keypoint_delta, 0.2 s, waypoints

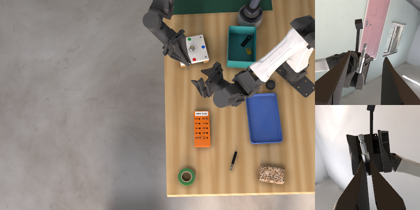R 16 1427 702, 69 16 -71, 71 5 70, 9. L 53 1460 659, -71 21 67, -68 0 -73, 51. Camera 1627, -6 93 36, 100 7 0

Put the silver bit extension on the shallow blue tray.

R500500500506500506494500494 L494501507514497516488499486
